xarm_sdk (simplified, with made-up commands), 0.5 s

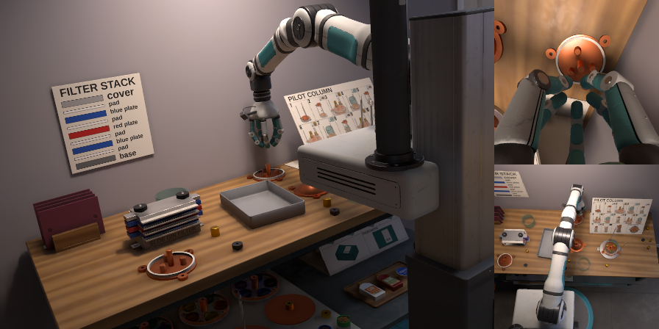R 778 -108 124, -1 -1 -100, 78 -63 0, 28, tips 0 -22 146, 21 -7 147, 13 18 147, -12 18 146, -21 -7 147. Base. Camera -559 731 515, 84 -47 -28, -51 -85 -12
arm.set_servo_cartesian([778.4, -107.7, 123.5, -179.9, 0.7, 51.0])
arm.set_gripper_position(150)
arm.move_thumb(0.0, -22.1, 146.5)
arm.move_index(20.8, -6.9, 146.7)
arm.move_middle(13.1, 17.7, 146.6)
arm.move_ring(-12.5, 17.9, 146.2)
arm.move_little(-21.0, -7.0, 146.6)
base.move(0.0, 0.0, 0.0)

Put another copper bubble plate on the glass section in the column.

arm.set_servo_cartesian([785.5, -100.6, 99.2, -180.3, 0.4, 51.8])
arm.set_gripper_position(151)
arm.move_thumb(0.0, -21.5, 146.5)
arm.move_index(20.4, -6.4, 146.8)
arm.move_middle(13.2, 18.0, 146.8)
arm.move_ring(-12.5, 18.1, 146.2)
arm.move_little(-20.8, -7.2, 146.9)
base.move(-0.1, -0.2, 0.0)
